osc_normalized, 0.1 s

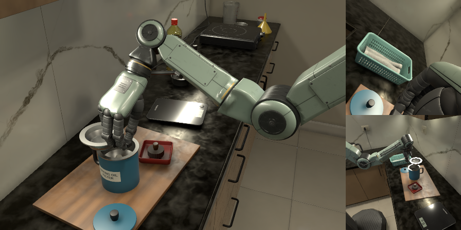R 652 -193 201, 8 0 -100, 58 82 4, 10, tips 20 42 148, 30 71 149, 9 70 150, -14 52 68. Camera 546 482 680, -2 -86 -52, -100 2 0

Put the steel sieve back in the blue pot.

[-0.067, -0.032, -0.019, -0.006, -0.006, 0.049, 1.00, 0.000, 0.000, 0.000, 0.000, 0.000, 0.000, 0.000, 0.000, 0.000, 0.000, 0.000, 0.000]
